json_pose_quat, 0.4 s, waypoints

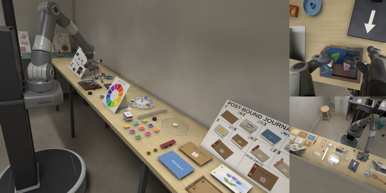R 485 385 84, 26 23 -94, 13 -97 -20, 35, tips 0 -31 159, 30 97 176, 0 27 161, -30 106 171. Base. Camera 49 -1183 625, 49 77 -40, 86 -49 12
{"arm": {"position": [0.485, 0.385, 0.084], "rotation": [0.108, -0.984, -0.052, -0.136], "gripper": 0.035, "thumb": [0.000, -0.031, 0.159], "index": [0.030, 0.097, 0.176], "middle": [0.000, 0.027, 0.161], "ring": [-0.030, 0.106, 0.171]}, "base": [0.000, 0.000, 0.000]}

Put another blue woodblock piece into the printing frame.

{"arm": {"position": [0.461, 0.369, 0.087], "rotation": [0.104, -0.975, 0.178, -0.082], "gripper": 0.019, "thumb": [0.000, -0.019, 0.153], "middle": [0.000, 0.009, 0.151], "ring": [-0.030, 0.108, 0.170]}}
